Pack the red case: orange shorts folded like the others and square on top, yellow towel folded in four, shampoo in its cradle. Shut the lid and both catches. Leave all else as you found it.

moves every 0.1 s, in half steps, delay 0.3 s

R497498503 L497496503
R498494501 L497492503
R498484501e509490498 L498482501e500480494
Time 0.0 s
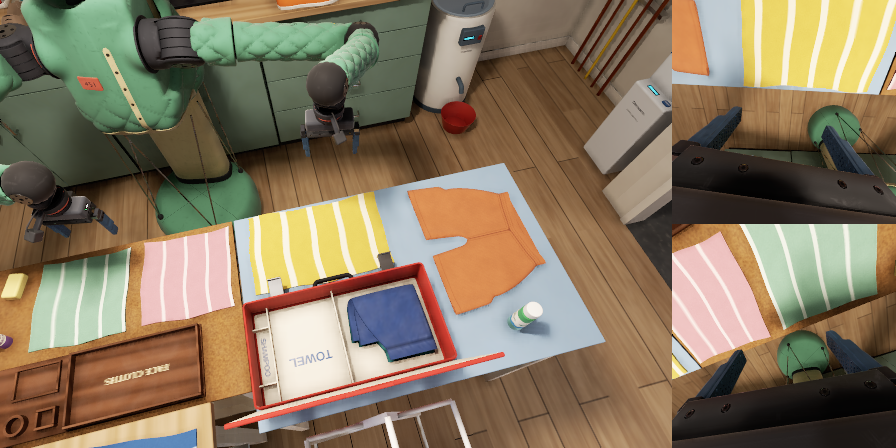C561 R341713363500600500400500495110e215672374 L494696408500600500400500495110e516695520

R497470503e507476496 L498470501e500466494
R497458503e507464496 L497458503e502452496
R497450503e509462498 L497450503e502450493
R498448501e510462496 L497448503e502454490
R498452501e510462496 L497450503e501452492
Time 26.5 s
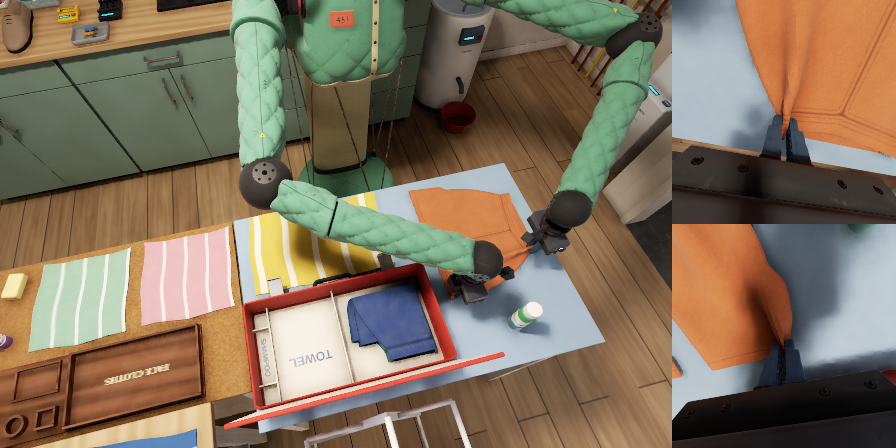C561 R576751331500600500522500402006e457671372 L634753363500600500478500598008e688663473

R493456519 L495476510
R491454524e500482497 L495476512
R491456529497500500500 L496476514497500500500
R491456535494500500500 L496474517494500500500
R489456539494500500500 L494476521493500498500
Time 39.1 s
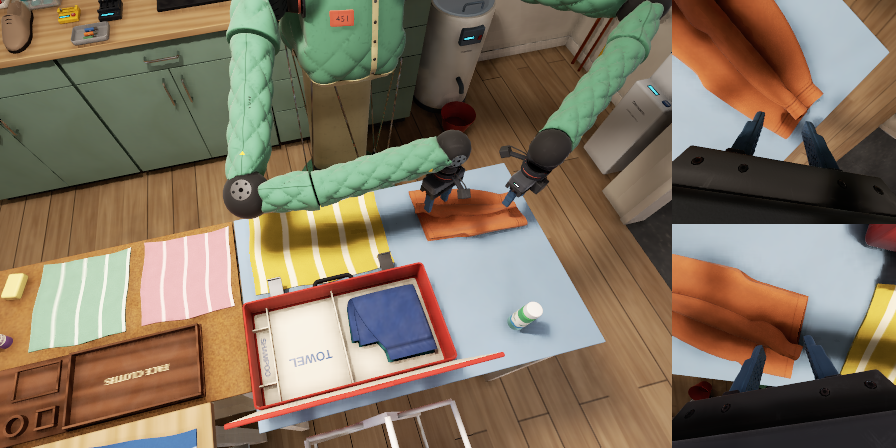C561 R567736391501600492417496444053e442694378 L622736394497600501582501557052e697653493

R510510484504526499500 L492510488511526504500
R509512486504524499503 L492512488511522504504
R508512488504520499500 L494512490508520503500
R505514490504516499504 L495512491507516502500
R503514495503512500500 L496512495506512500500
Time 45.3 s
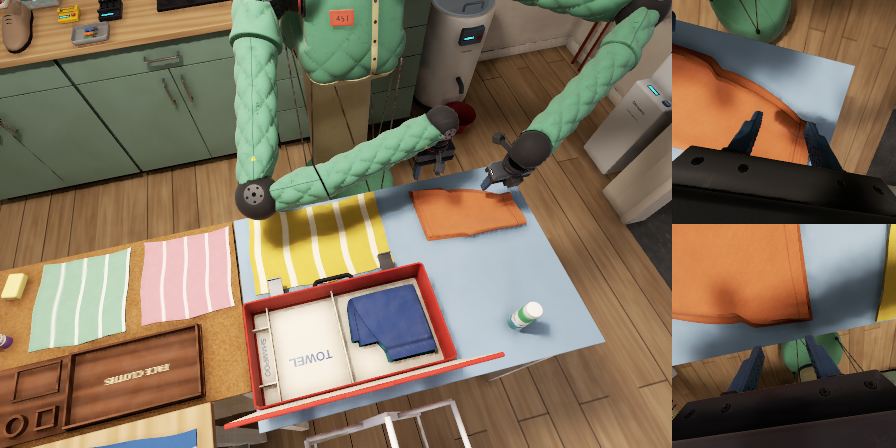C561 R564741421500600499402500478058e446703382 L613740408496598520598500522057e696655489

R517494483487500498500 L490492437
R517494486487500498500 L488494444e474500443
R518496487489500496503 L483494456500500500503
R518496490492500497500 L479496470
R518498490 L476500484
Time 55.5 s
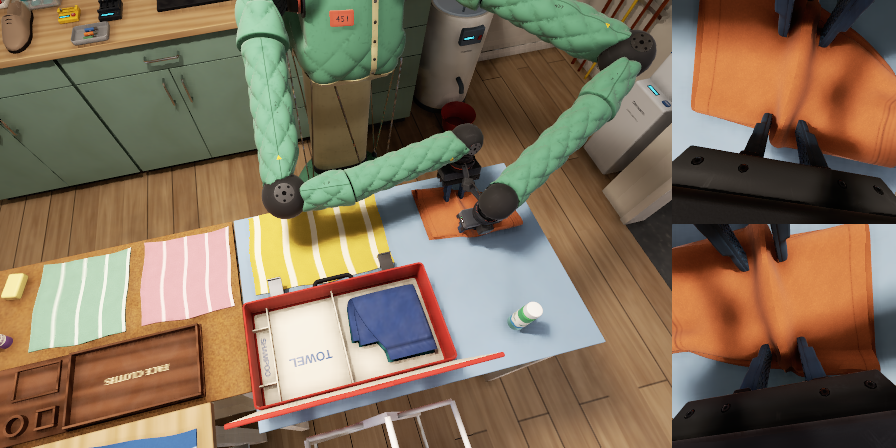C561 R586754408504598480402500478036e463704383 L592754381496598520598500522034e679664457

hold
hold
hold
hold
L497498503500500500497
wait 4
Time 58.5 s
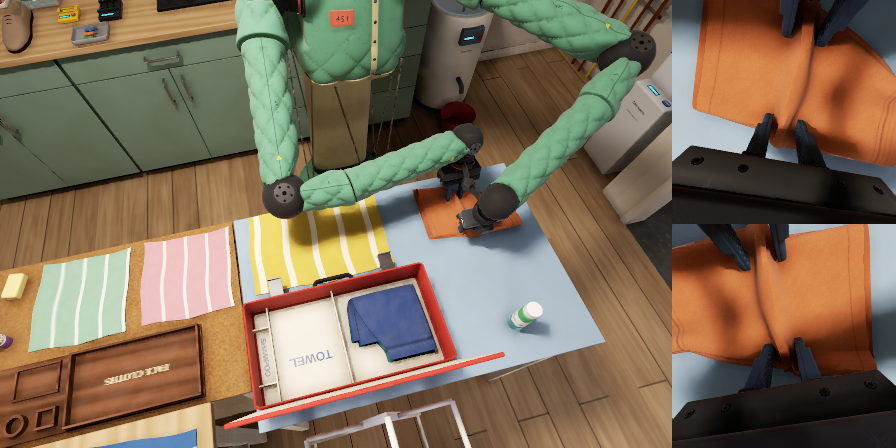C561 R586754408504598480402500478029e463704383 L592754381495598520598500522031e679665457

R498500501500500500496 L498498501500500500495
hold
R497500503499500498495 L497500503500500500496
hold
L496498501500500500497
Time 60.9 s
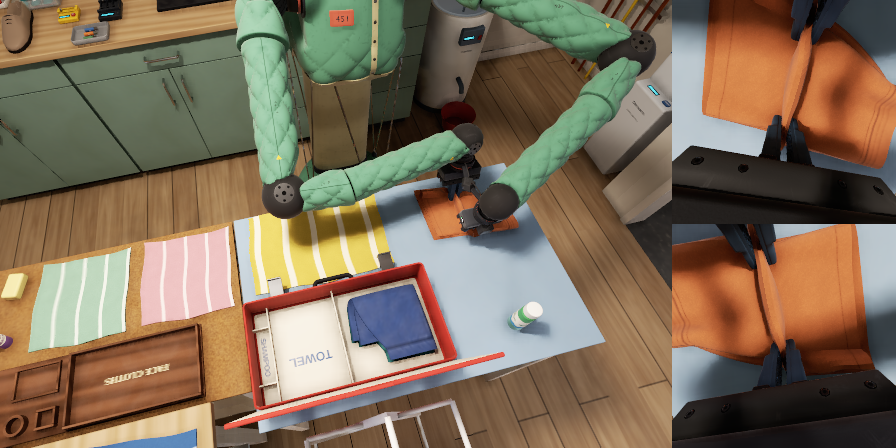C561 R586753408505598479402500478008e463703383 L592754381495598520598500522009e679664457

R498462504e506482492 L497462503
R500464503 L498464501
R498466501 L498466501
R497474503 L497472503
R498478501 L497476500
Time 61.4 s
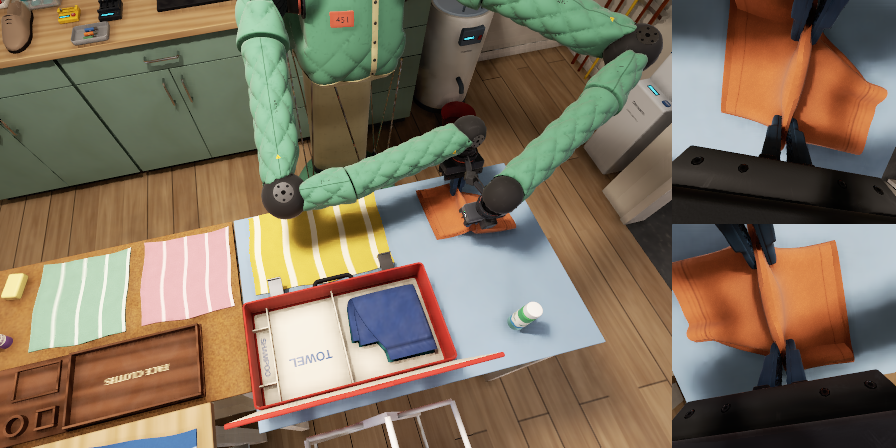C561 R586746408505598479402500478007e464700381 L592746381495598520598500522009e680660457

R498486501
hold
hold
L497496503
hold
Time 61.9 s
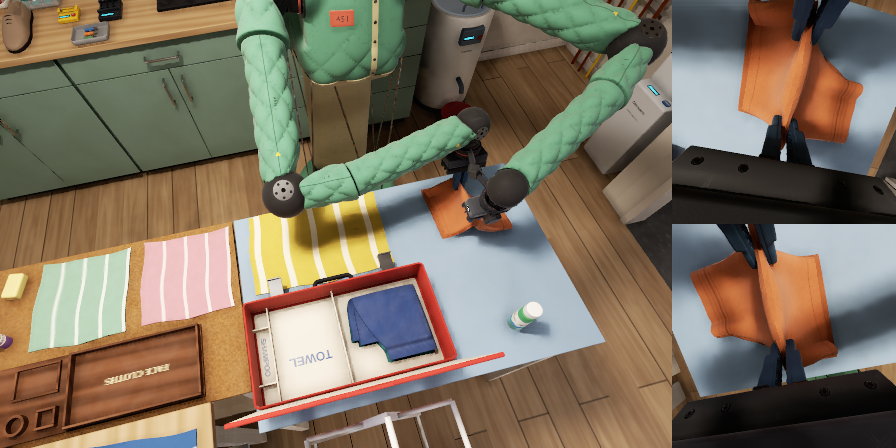C561 R586739408505598479402500478007e464697380 L592739381495598520598500522009e681657458

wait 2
R498502501 L498502501
R498506501 L498506501
R497510503 L498510501
R497512503 L498512501
R498514501 L498514501
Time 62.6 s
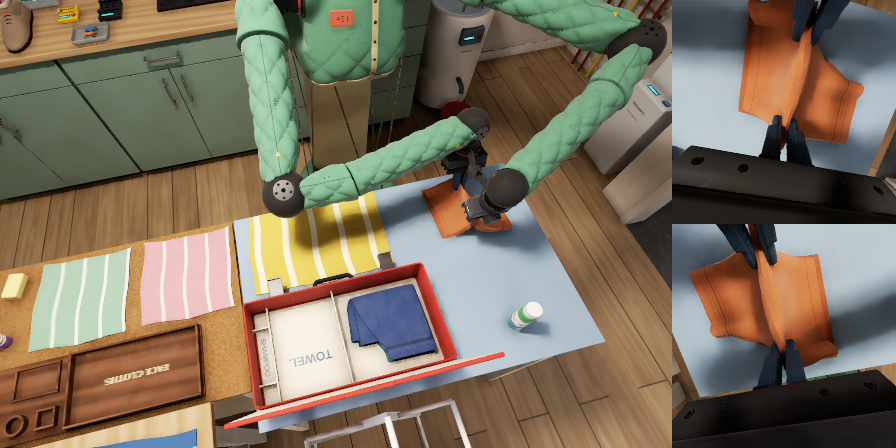C561 R586740408505598480402500478007e464697380 L592740381495598520598500522009e681657458

R498514501 L497514500499500498500
R497516503 L497516500
R496518501 L498518501
R498518501 L498518501
R498518501 L497516503
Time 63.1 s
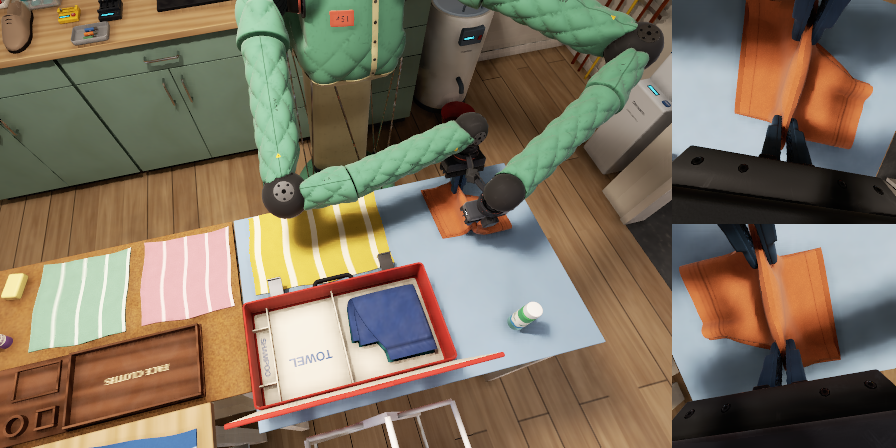C561 R586745408505598479402500478007e464699381 L592745381496598520598500522009e680660457

R497516503e501504502 L497514503
R497514503 L498514501
R498510501 L498510501
R498508501 L498506501
hold
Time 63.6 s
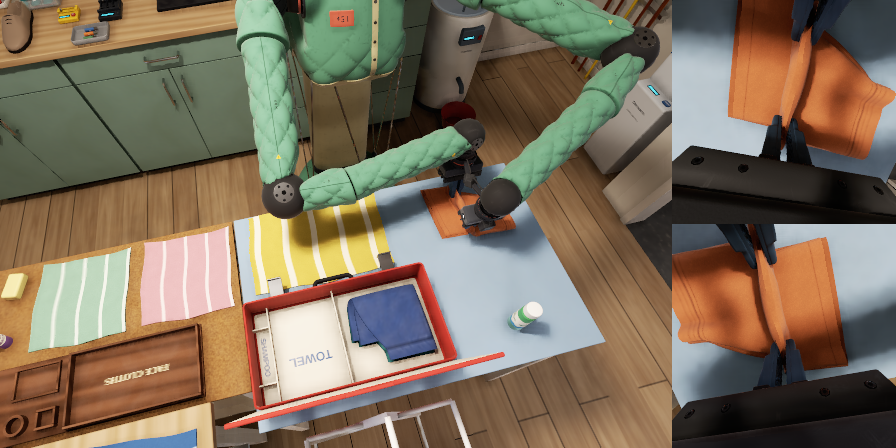C561 R586750408505598479402500478007e463702382 L592750381496598520598500522009e680662457

R497500503
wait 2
R503498503 L501498502
R508498503 L508498503
R512498505 L512498505
R514498507 L514496504
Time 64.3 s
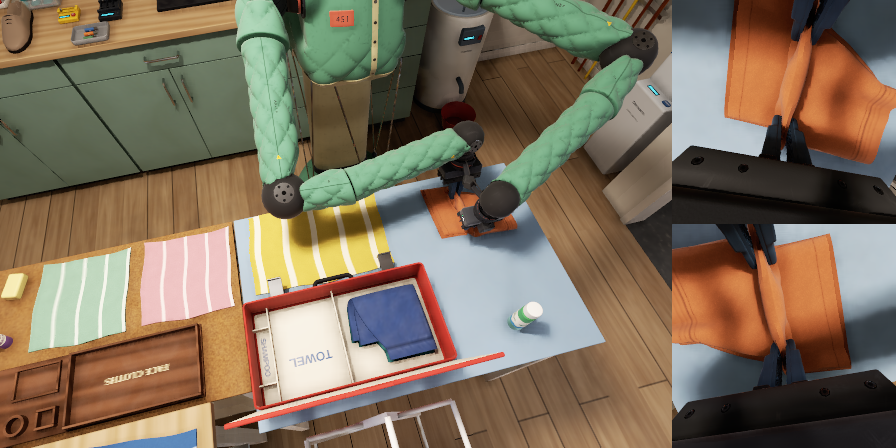C561 R586752408505598479402500478007e463702383 L592751381496598520598500522009e679663457

R512498505 L512496505
R511498504 L512496505
R508496503 L508496503
R505496503 L505496503
R503498503 L501500502
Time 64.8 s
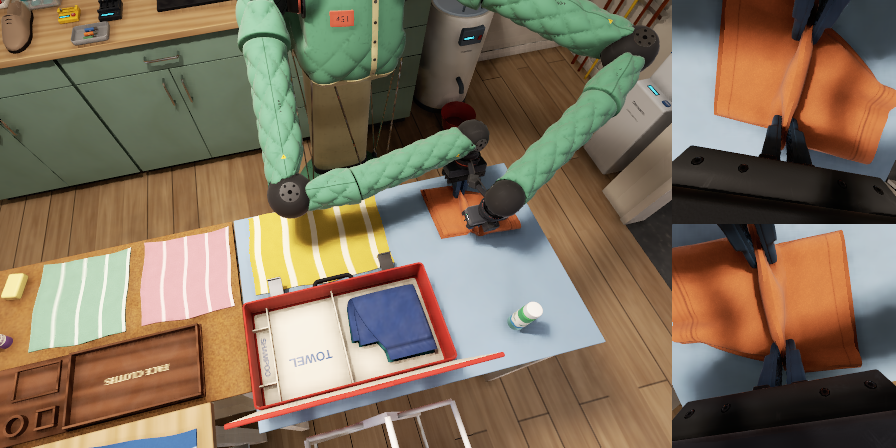C561 R590752409505598479402500478007e467703383 L595751382496598520598500522009e681663460

R500502503 L498502501
R497506503 L498504501
R496508501 L498506501e494502490
R498506501 L498508501
R498504501500500500507 L498504501500500500510
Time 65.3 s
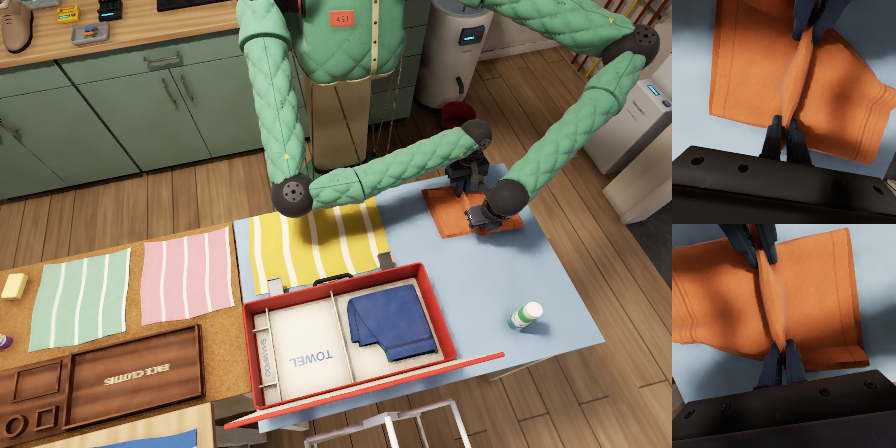C561 R591752409505598479402500478007e469703384 L597752382496598520598500522009e682663461

R498502501 L498502501500500500505
hold
hold
hold
hold
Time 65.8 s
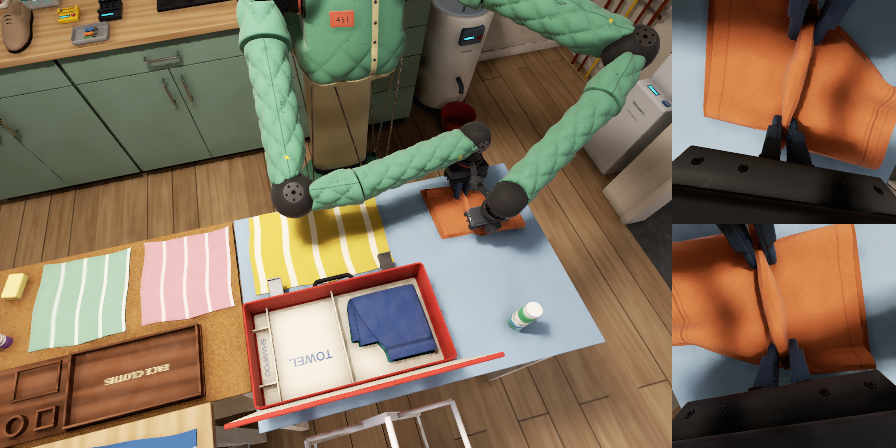C561 R591754409505598479402500478015e468704384 L597754382496598520598500522009e681663460

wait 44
R498500501500500500506 L498498501500500500507
hold
hold
hold
R497498503500500500507 L497498503500500500506
hold
R498500501500500500506 L498498501500500500507
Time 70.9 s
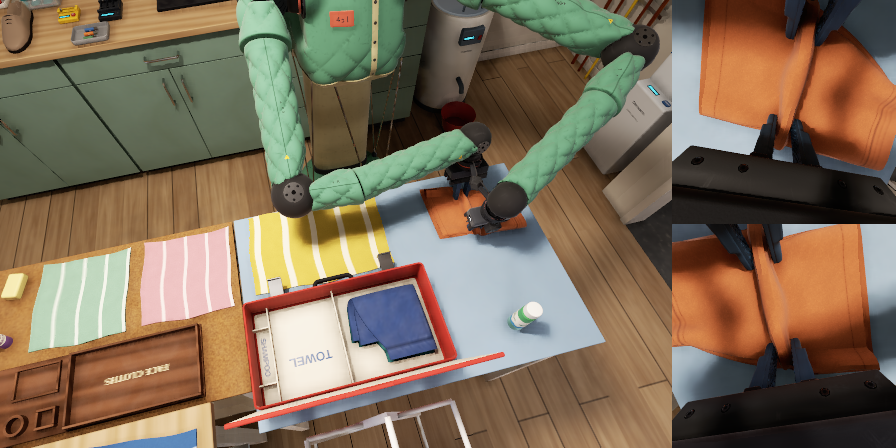C561 R591754409504598480402500478020e468704384 L597754382495598520598500522021e681663460

hold
R498500501500500500507 L500498503500500500507
hold
R500500503500500500506 L498498501499500498506
L498498501
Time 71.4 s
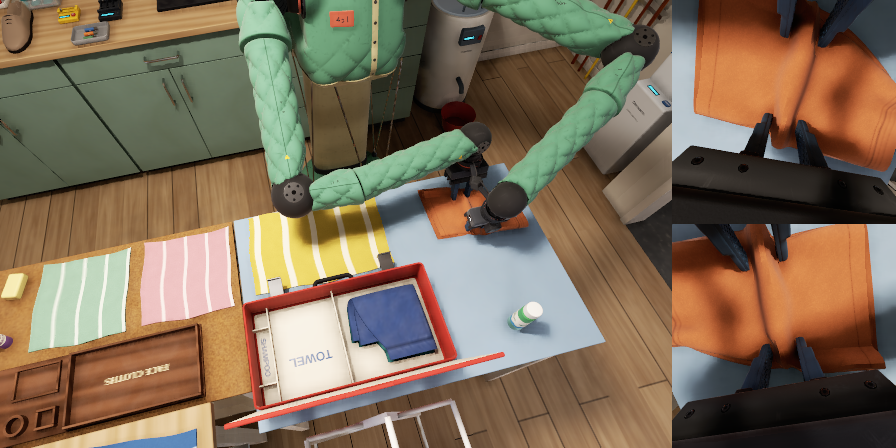C561 R591754409504598480402500478033e469704384 L597754382495598520598500522034e681663460

R498500501499500498507 L500498503500500500507
R498500501
R498500501500500500507 L498498501500500500506
R500500500 L498498501
R500500500500500500507 L498498501500500500507
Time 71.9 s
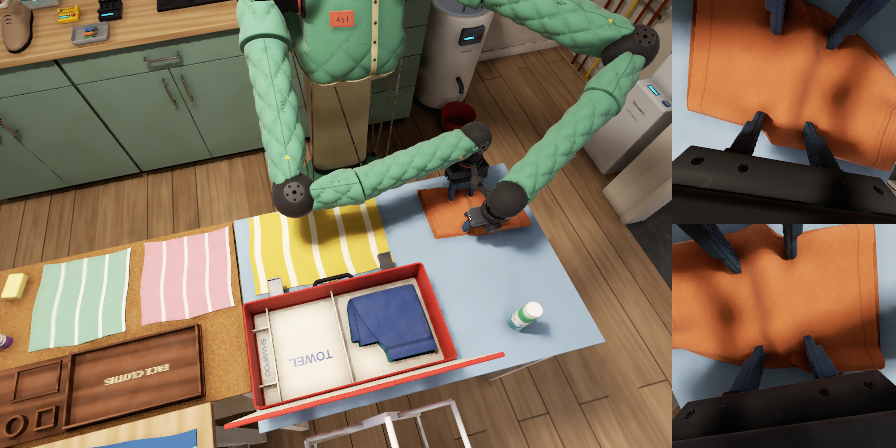C561 R592754409504598479402500478053e469704384 L598754383496598520598500522054e682663461

hold
R498500501 L500498503
hold
hold
hold
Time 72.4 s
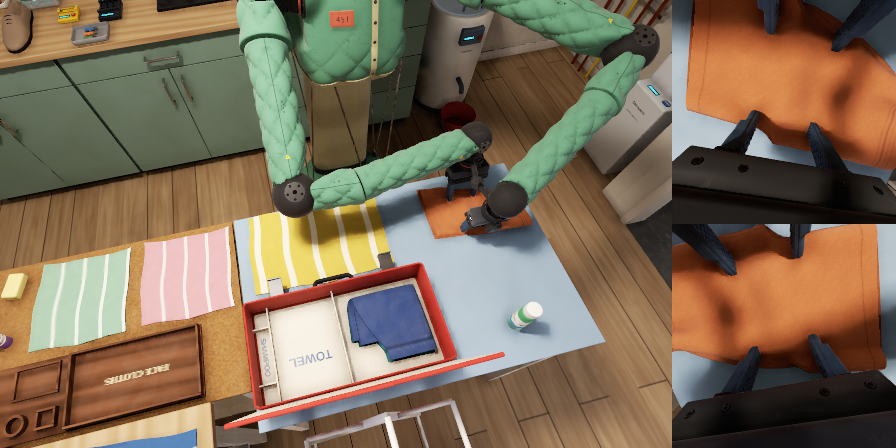C561 R592754409504598480402500478066e469704384 L598754383495598520598500522066e682663461

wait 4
R498490501500500500497e502494499 L498490501500500500497
R498480501e505488496 L498478501
R501470502e506486495 L500468500
R501466502e507488496 L501466502500500500497
R503466500e507488496 L501466502
R504472499500500500497 L503472503
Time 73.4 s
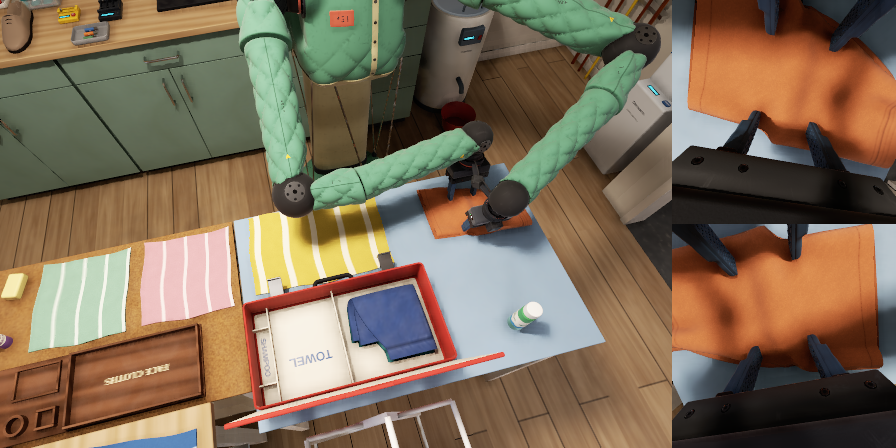C561 R592752409504598480402500478063e469703384 L598752383495598520598500522063e682662461

R511480498499500498500 L510478502
R523484499499500498497 L520482504502500499497
R537486500497500500500 L535486507503500500500
R550484499496500498500 L548486509506500500500
R561486497493500498500 L557486511506500500500
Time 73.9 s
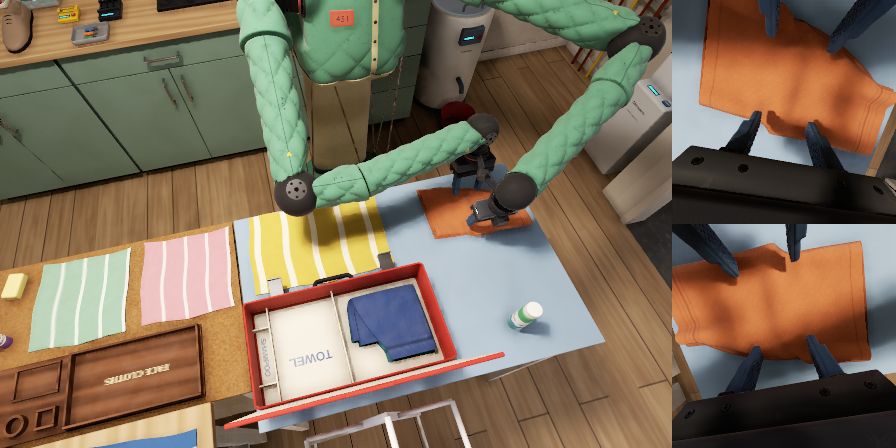C561 R594745408505598479402500478060e472699383 L600745383495598520598500522060e684659463

R564488497493500498495e565484510 L559488510506500500495
R564488497493500498500e563482511 L562488510507500502500
R561490497495500497500e561488515 L559490510507500502500
R553492496495500497500 L552492508
R544494499496500498497 L542494509503500500497
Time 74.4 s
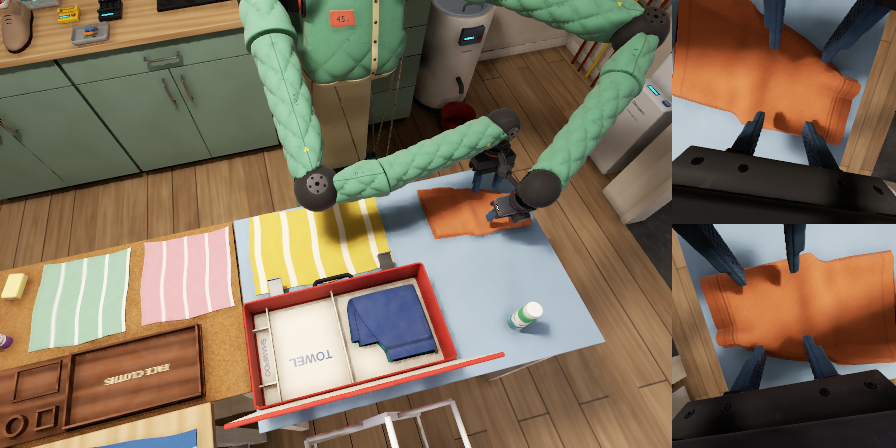C561 R608743407505597475402500478052e485696385 L613742385495597524598500522052e688657471

R534498499 L531496508504500499500e502500506
R527502498497500500500 L524502506e500500500
R521508497496500498500 L520508504e500502500
R520512499496500498497 L521512506503500500497
R514510501 L515510505
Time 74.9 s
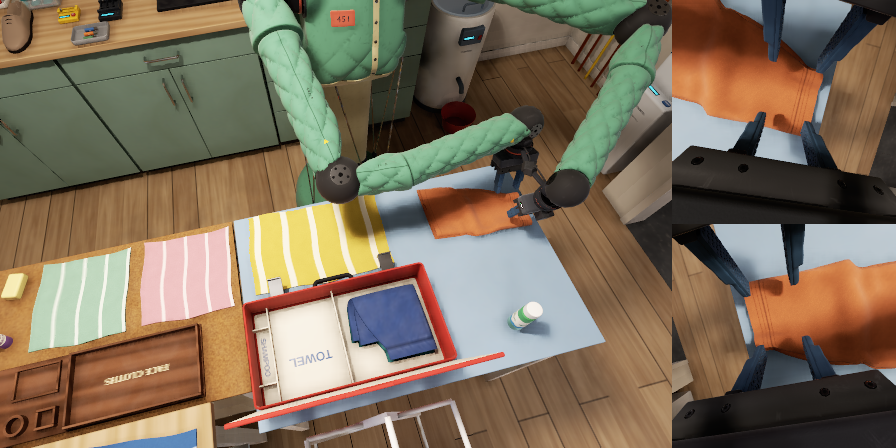C561 R623742406506596472402500478049e497694388 L627741387494596529598500522049e691656477

R511508501 L508510503
L503504503
hold
hold
hold
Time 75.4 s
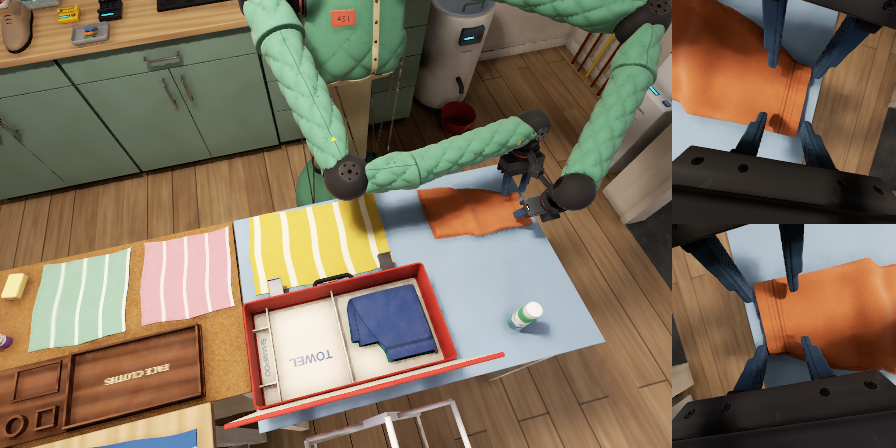C561 R628745406506595470402500478046e502694390 L632745387493595530598500522046e692656479

R497504500 L496502498
R495512497 L495510497
R493516495 L493516495
R490518495 L492518494
R493518498 L492516497
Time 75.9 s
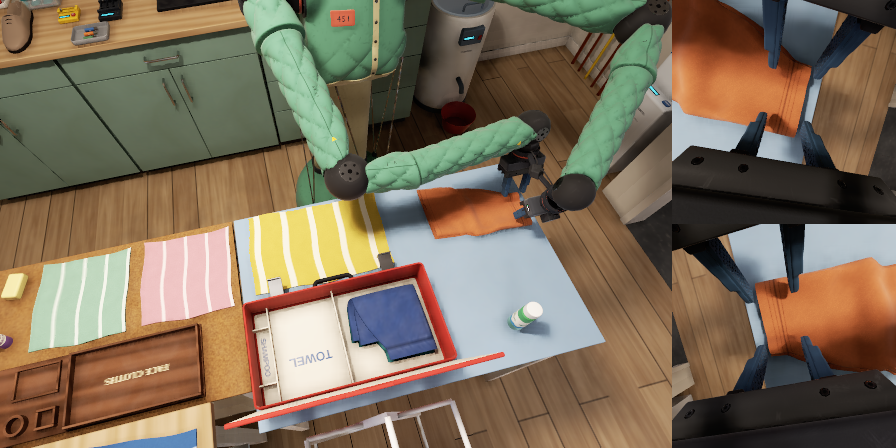C561 R628746405507595470402500478046e502694390 L632745387494595530598500522046e692657478

R494516500 L493514498
R497512500 L496512501
R497510500 L498510501
R498508501 L498508501
R497506503e508500503 L498506501
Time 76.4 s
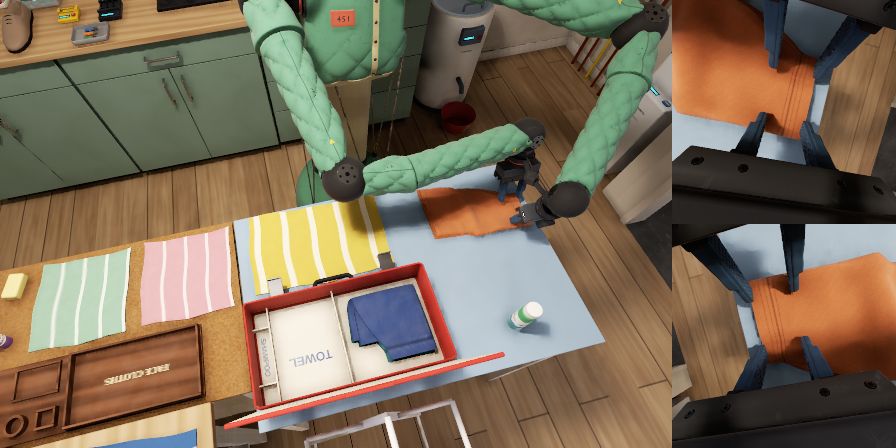C561 R627751404507595470402500478046e500697391 L631751386494595530598500522046e690659476

R497504503 L498506501
R498504501
L498500501
hold
hold
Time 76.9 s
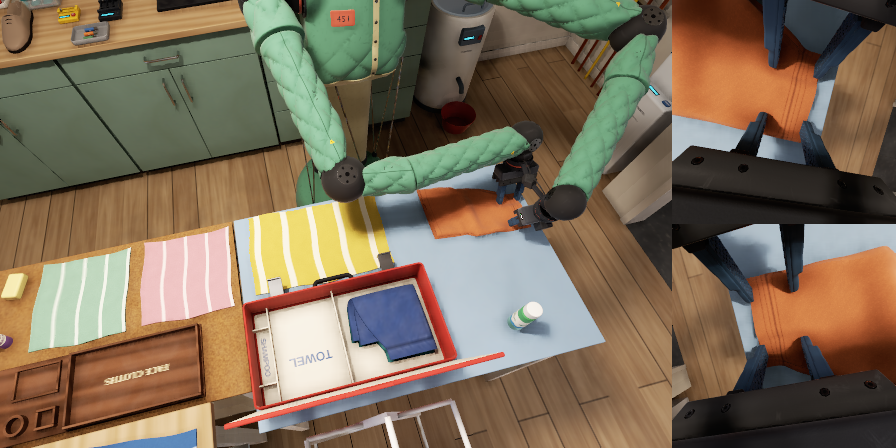C561 R627754404507595470402500478046e500698391 L631754386493595530598500522046e690661476

hold
R494502500500500500495 L496500501500500500495
R492502499500500500490 L493500501500500500490
R492502499 L491500502
R492502499500500500493 L491500502500500500495
R492502499 L493498501
R490502498500500503494 L492500499499500498495
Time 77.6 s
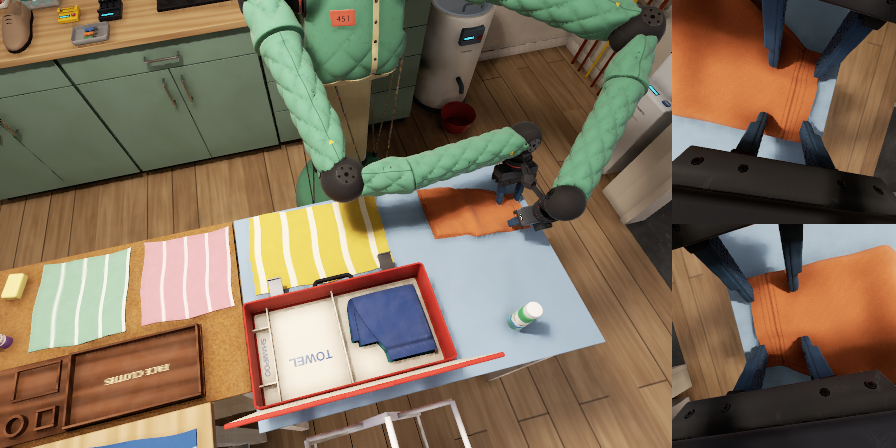C561 R626754404507595470402501478038e500698391 L630754386493595530598500522037e690661475

R489502499 L490500501
R489502499500500500495 L491500502502500499494
R490502498 L490500501
R490502498500500500494 L492500499500500500495
R492502499 L492500499
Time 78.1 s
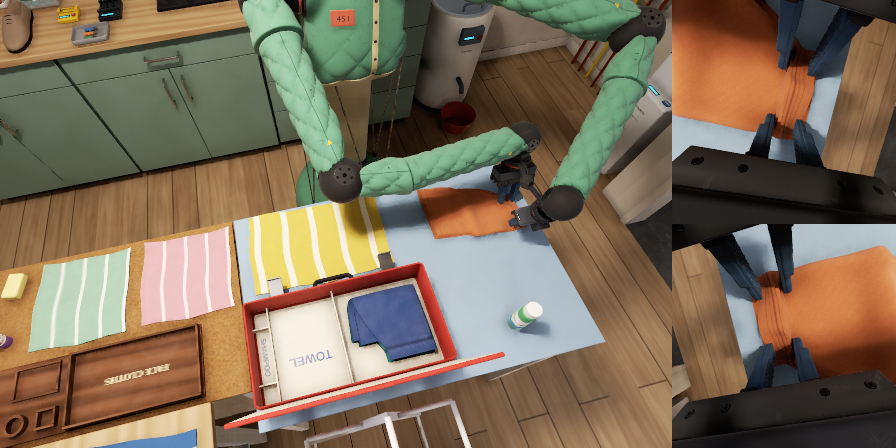C561 R625754404507595470402500478026e498698390 L629754385493595529598500522027e689661475

R490502501500500503492 L491500502500500500492e494500487
R490502501500500503492 L490500501500500500492
R489504499 L490500501500500500495
R492504499500500500500 L493500501500500500495
L496500501
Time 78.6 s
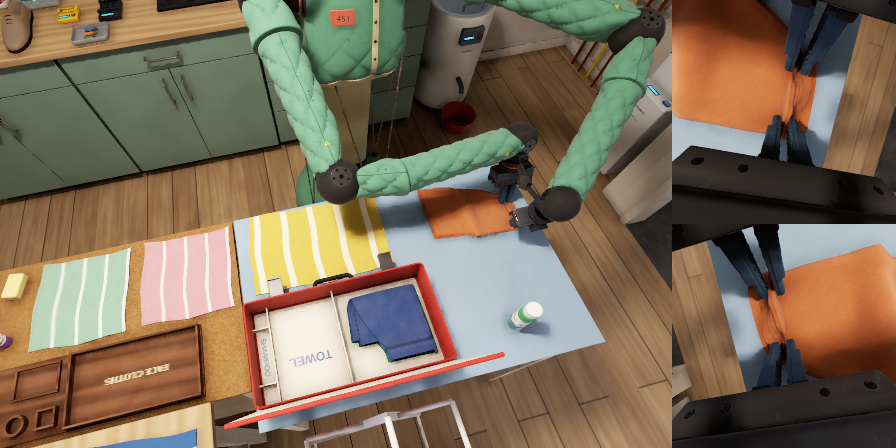C561 R623753403507595470402500478008e497698390 L627754385493595530598500522010e689661473

hold
hold
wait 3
R494498500 L496494501
R493492501 L493488501
R493484501500500500495 L493482501
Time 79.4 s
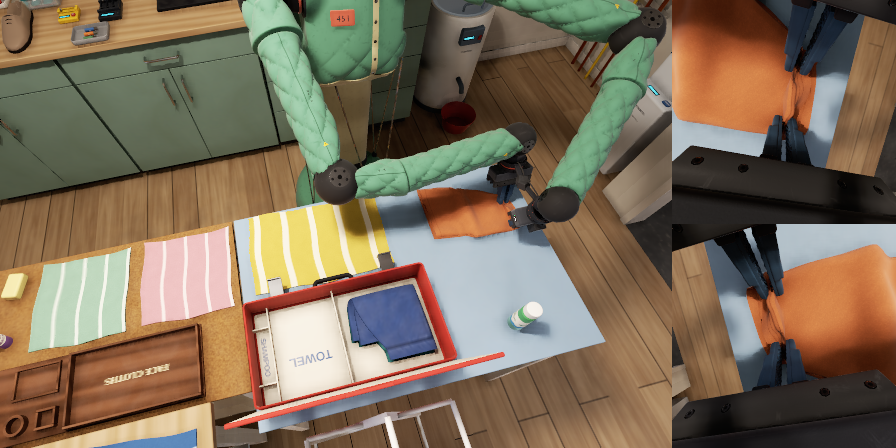C561 R622754403507595470402501478008e496698389 L626754385493595530598500522007e689661473

R493476501 L493474501
R491472502 L493470501
R491472502 L493470501
R493474501e505486496 L492472499
R494476500 L493474498
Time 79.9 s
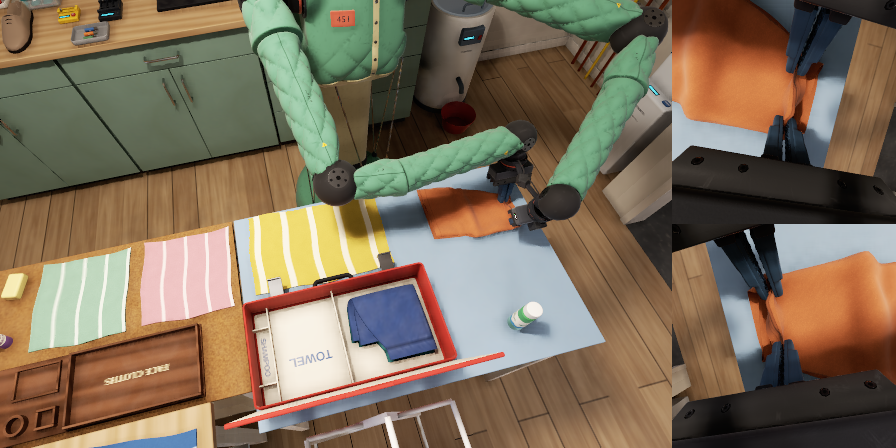C561 R621750403507595470402501478004e495697388 L625750385493595530598500522006e689660473

R494478500 L494478500
R494484502 L496484501
hold
R497494503
hold
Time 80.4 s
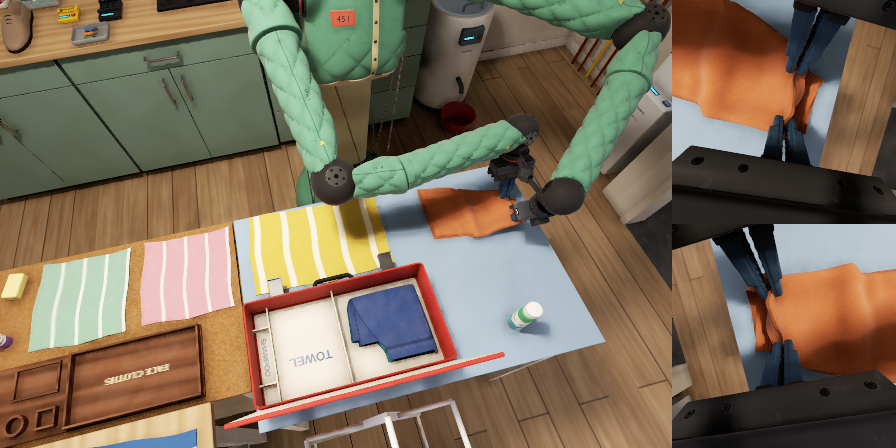C561 R620744402507595470402500478004e494694387 L624744384493595530598500522006e689657473

hold
R501504502 L498500501
R503510503 L501506502
R504514505 L505514503
R505516503 L505518503
R505518503 L505518503
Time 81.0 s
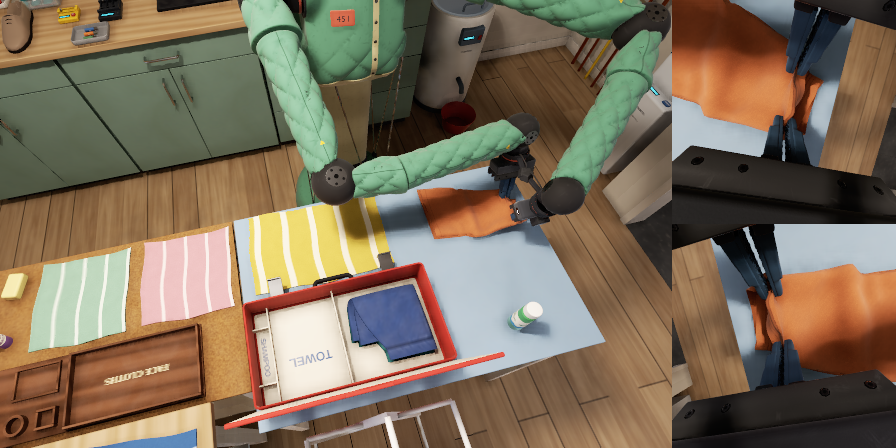C561 R620745402507595470402500478004e494694387 L624744384493595530598500522006e689657473

R503518503 L504518502
R503516503500500500500 L503516503
R501514504 L500512503e495506491
R500512503 L498512501e492506485
R498512501 L498510501
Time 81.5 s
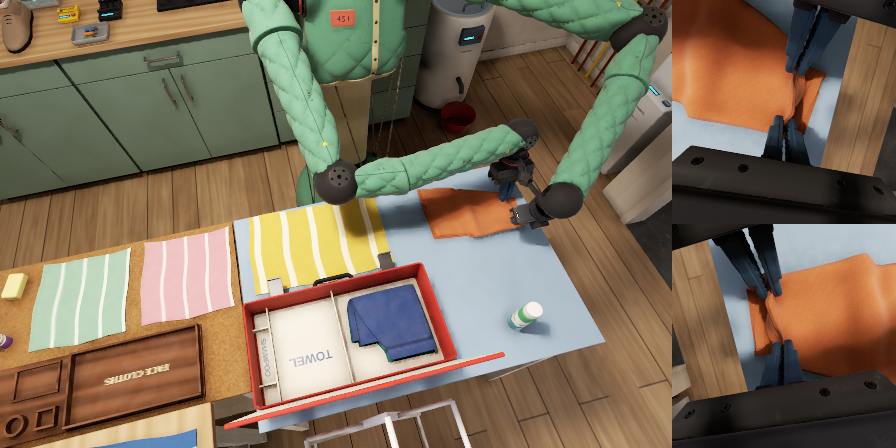C561 R622750403507595470402500478004e496697388 L626750385493595530598500522006e689660474

R498508501 L498508501
R498506501500500500510 L498506501500500500510
R500506503 L501504502500500500507
R503504503500500500515 L503502503500500500513
R504500502 L504500502
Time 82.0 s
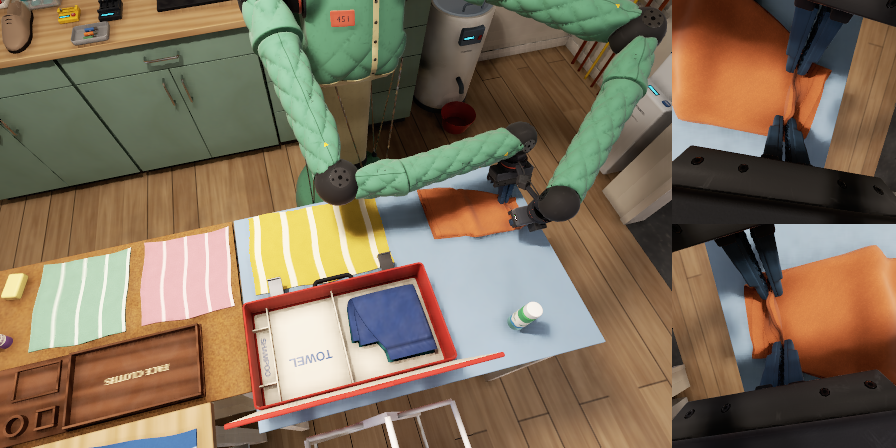C561 R622753403507595470402500478004e496698389 L627753385493595530598500522006e689660473

R504502502500500500506 L504498502499500498512
R504502502e511496504 L505500503
R505500503500500500507 L507500505500500500506
R508502503 L507500505
R508502503500500500506 L507500505500500500506
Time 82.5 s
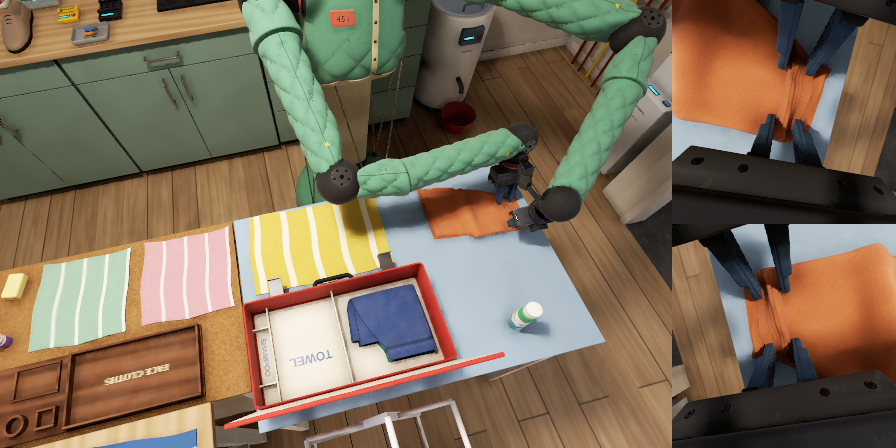C561 R624754403507595470402500478024e497699390 L628754385494595530598500521025e689661474

R507502502 L507498505
R505500503500500500506 L507498505500500500506
R505500503 L507500505
R504500502500500500506 L505500503502500499505
R504500502 L505498503
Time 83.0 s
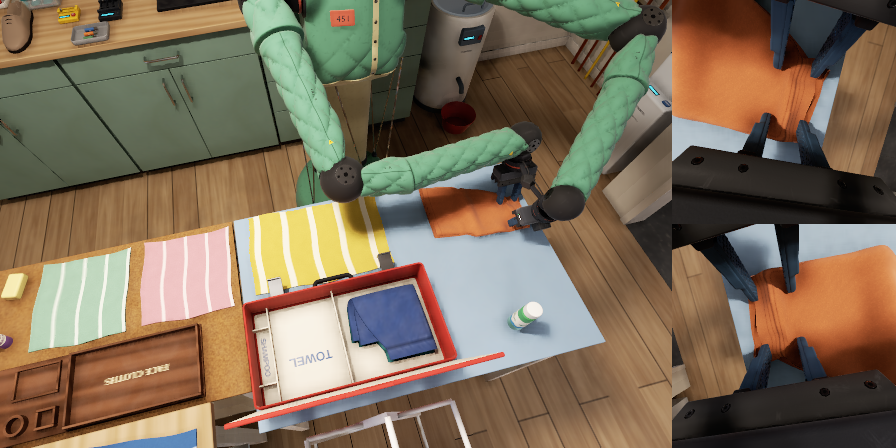C561 R626754404507595470402500478042e499698391 L630754386493595530598500521043e690660475

R503500503 L503498503
hold
hold
L500498503
hold
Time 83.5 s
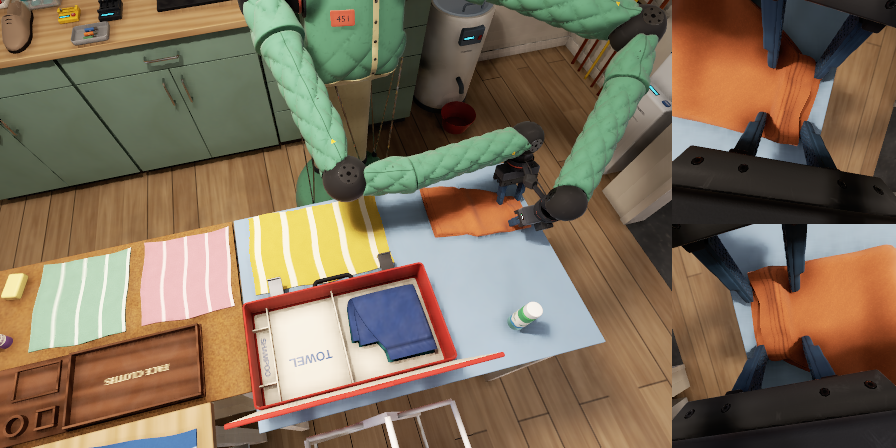C561 R627754404506595470402499478048e501698391 L631754386493595530598500521048e690660476

R501500502
R504500502 L504498505
R507500505 L508498503
R511500506 L512498505
R514500504 L514498507
R517500504 L517498507499500498500
R518500505 L518498505
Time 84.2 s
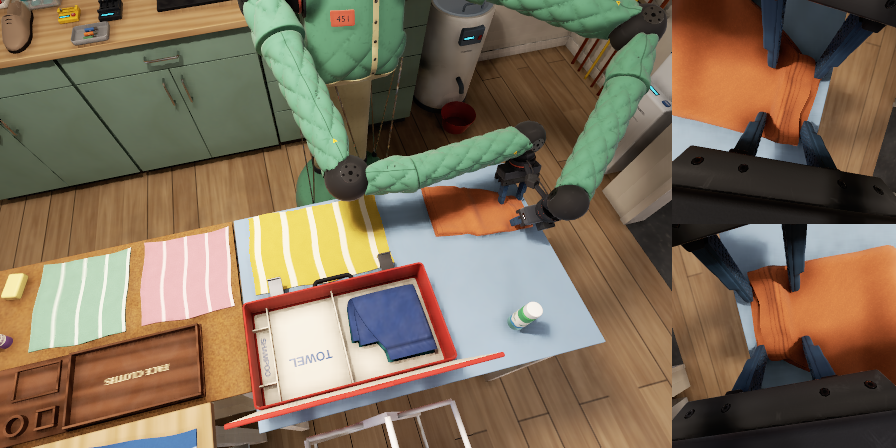C561 R629754405506595470402499478048e502698392 L633754386493595530598500521048e690660477

R519500507 L518498505
R521500506 L519498507
R521498506 L519498507
R519498507 L518498505
R518500505 L517498504
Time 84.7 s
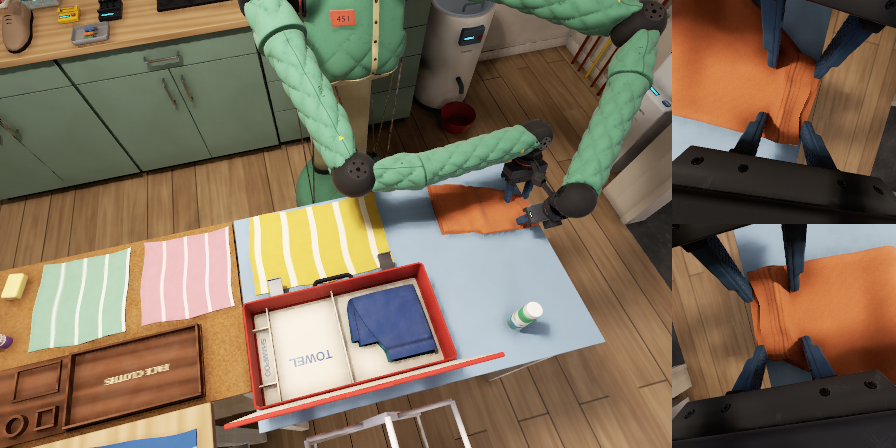C561 R634754406506595470402499478048e507698394 L638754387493595530598500521048e692660480

R515498505e520496511 L515498505e499498496
R513498502 L512498505
R510498502500500497500 L508498503
R505498503 L503498503
hold
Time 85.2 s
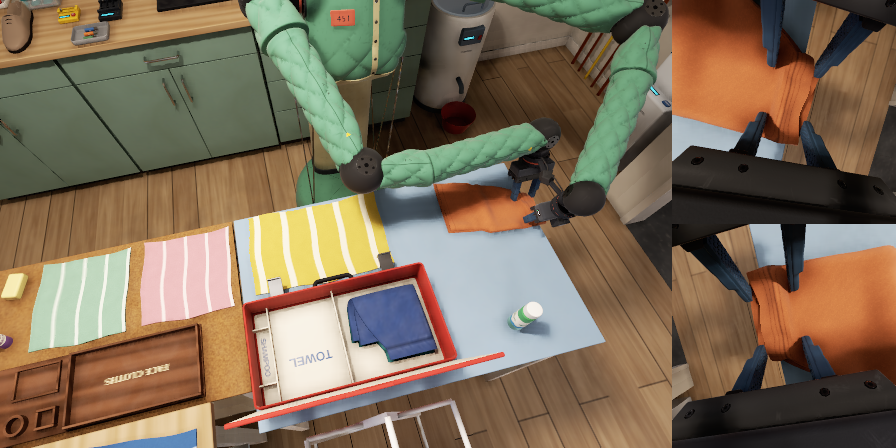C561 R639754407506595470402499478048e512697397 L643754389493595530598500522048e693659482

hold
hold
R503496503500500500506 L503494503500500500506
R505492503500500500512 L505490503500500500512
R507486505 L508486503
R505480503 L508482503500500500506
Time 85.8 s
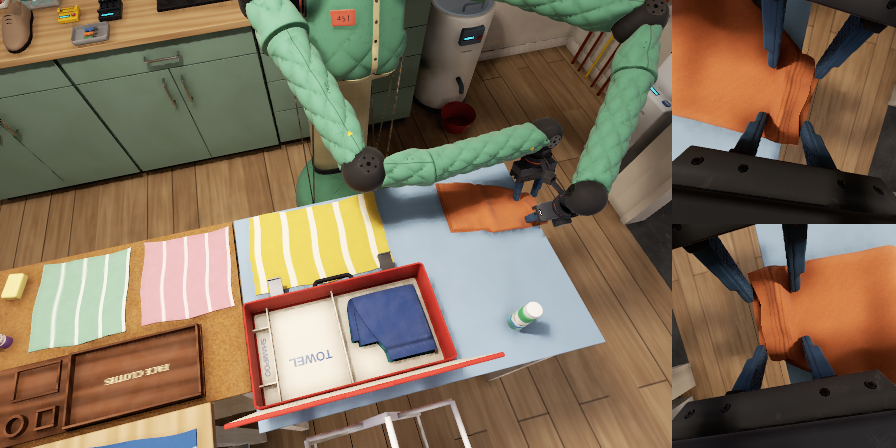C561 R640754407506595470402500478049e513697397 L644754389493595530598500521048e693659483

R501474504 L505476503
R495468504 L503470503
R493462504 L501466502
R491460505e505484496 L501464502
R491460505e503482495 L503468503
